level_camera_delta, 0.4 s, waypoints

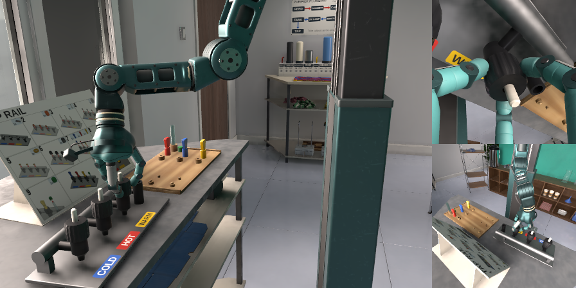R -233 339 818, 0 96 29, -2 -29 96, 37, tips 0 -26 152, 24 14 152, -23 13 153. Base. Camera 439, -1 29 96, 100 3 0

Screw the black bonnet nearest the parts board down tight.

R499500501501499500504t500497500i503501500m498502500
